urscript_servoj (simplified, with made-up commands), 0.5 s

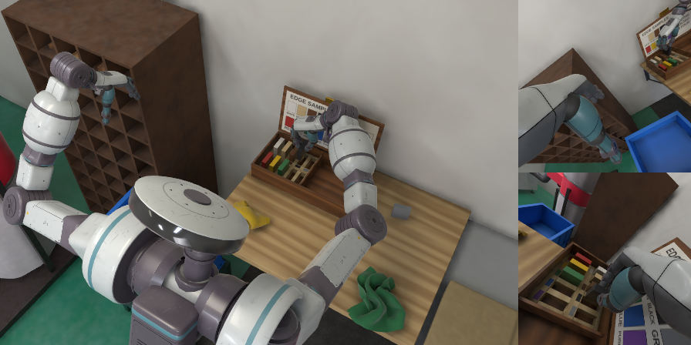R joints 93 8 -61 52 91 -71 -56, 872 127 120, 3 7 -100, 2 100 7, 13, tips 21 39 153, 29 71 154, 6 73 154. L joints 22 66 47 116 76 -104 9, 481 610 391, 0 0 -100, -100 0 0, 119, tips 21 14 152, 30 -130 154, 6 -130 154. Torso joints 486. Base. Camera -326 -427 1524, 54 34 -77, 52 -85 -1
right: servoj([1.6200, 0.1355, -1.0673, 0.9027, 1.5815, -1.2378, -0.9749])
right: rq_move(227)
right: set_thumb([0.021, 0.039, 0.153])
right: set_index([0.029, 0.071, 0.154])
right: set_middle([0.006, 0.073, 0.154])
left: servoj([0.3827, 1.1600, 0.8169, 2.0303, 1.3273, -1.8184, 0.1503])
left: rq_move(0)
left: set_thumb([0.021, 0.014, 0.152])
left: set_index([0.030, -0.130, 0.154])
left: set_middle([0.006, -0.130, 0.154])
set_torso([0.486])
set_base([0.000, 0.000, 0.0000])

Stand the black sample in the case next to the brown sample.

right: servoj([1.6084, 0.1357, -1.0893, 0.8935, 1.5859, -1.2044, -0.9898])
right: rq_move(255)
right: set_thumb([0.024, 0.055, 0.149])
right: set_index([0.029, 0.059, 0.150])
right: set_middle([0.007, 0.068, 0.152])
left: servoj([0.3831, 1.1591, 0.8170, 2.0302, 1.3277, -1.8177, 0.1505])
